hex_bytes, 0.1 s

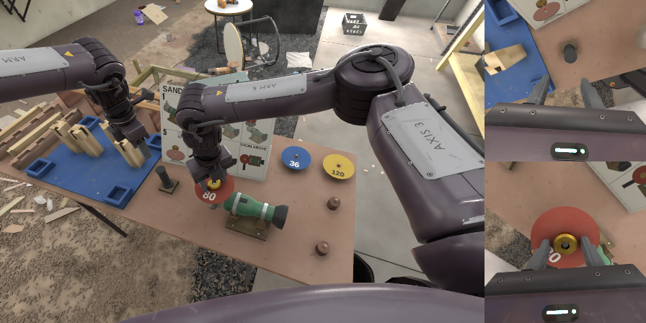R -83 552 334, 1 100 0, 86 -1 52, 52. L -301 497 417, 0 100 0, 74 0 -67, 52. Base. Camera 724, 0 80 60, 100 0 0

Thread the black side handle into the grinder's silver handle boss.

7F980A80080080080086880080080080080080086E800800800
